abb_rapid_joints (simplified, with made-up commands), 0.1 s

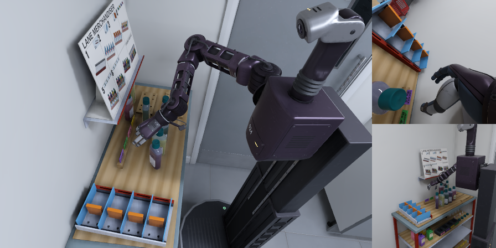R joints 83 57 -116 125 12 -51 47, 476 -155 219, 41 -28 -87, 66 75 7, 56, tips 13 5 104, 20 74 106, 6 74 105, -8 34 55, -18 33 50. Torso joints 870. Base. Camera 447 432 954, -15 -66 -73, -99 10 12
MoveAbsJ [82.6,56.5,-115.5,125.3,11.5,-50.5,47.2], v10, fine, tool0;
g_MoveTo 56.4;
Set_thumb [12.5,4.8,104.3];
Set_index [20.2,73.9,105.6];
Set_middle [5.7,73.6,105.3];
Set_ring [-8.2,34.2,55.2];
Set_little [-18.3,32.6,49.7];
Set_torso [870.4];
Set_base [0.0,0.0,0.0];

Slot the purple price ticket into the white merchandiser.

MoveAbsJ [83.4,54.1,-113.6,121.8,19.0,-51.9,50.0], v150, fine, tool0;
g_MoveTo 56.6;
Set_thumb [12.7,4.1,104.5];
Set_index [20.1,74.3,105.7];
Set_middle [5.7,73.5,105.3];
Set_ring [-8.2,34.2,55.3];
Set_little [-18.2,32.6,49.8];
Set_base [-0.1,0.1,0.0];
